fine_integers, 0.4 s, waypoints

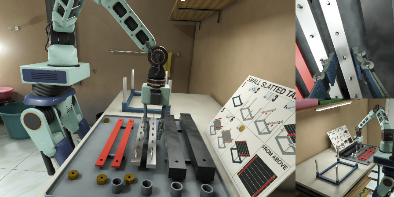R 485 -277 50, 0 0 -100, 100 -1 0, 33. Base. Camera 474 -890 362, -2 96 -28, 100 4 5
48453,-27677,4984,-22332,-22072,30,3282,0,0,0

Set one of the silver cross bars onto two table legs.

48424,-27659,4518,-22415,-22025,-22,3282,-1,76,0
